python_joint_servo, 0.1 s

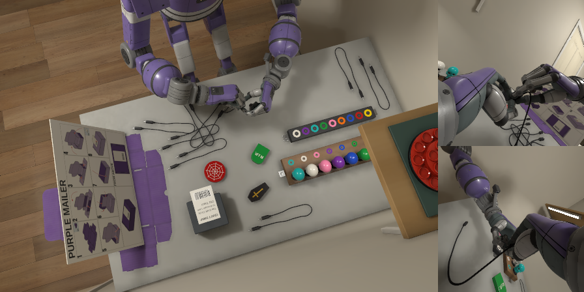R joints 20 17 -8 126 66 -66 -64, 411 -33 149, 46 40 -79, 9 86 49, 0, tips 15 38 124, 16 58 125, 7 44 67, -10 42 58. L joints 23 27 -30 104 112 -24 -25, 422 -31 131, -1 -97 -26, -93 11 -36, 1, tips 19 -35 106, 20 -55 109, 6 -45 63, -10 -43 56. Torso joints 468. Base. Camera 733 -263 1181, -21 10 -97, 41 91 1
right.servo_j([0.347, 0.298, -0.134, 2.192, 1.156, -1.149, -1.124])
right.gripper.move(0.000)
right.move_thumb(0.015, 0.038, 0.124)
right.move_index(0.016, 0.058, 0.125)
right.move_middle(0.007, 0.044, 0.067)
right.move_ring(-0.010, 0.042, 0.058)
left.servo_j([0.400, 0.464, -0.527, 1.817, 1.959, -0.411, -0.432])
left.gripper.move(0.001)
left.move_thumb(0.019, -0.035, 0.106)
left.move_index(0.020, -0.055, 0.109)
left.move_middle(0.006, -0.045, 0.063)
left.move_ring(-0.010, -0.043, 0.056)
torso.move(0.468)
base.move(0.000, 0.000, 0.000)

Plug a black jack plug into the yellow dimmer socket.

right.move_thumb(0.017, 0.054, 0.118)
right.move_index(0.019, 0.040, 0.119)
right.move_middle(0.007, 0.044, 0.064)
right.move_ring(-0.010, 0.042, 0.056)
left.servo_j([0.400, 0.464, -0.528, 1.817, 1.959, -0.411, -0.432])
left.gripper.move(0.003)
left.move_thumb(0.019, -0.033, 0.106)
left.move_index(0.020, -0.057, 0.109)
